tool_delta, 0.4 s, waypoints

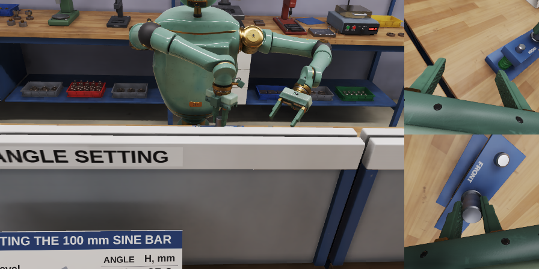R 91 657 1150, 0 100 0, 76 0 -65, 27. L 324 644 1155, -54 59 -60, -74 0 67, 80. Base. Camera 806, 2 53 85, 100 -4 0

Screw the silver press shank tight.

R500500500500500499515 L500501501 B500500501
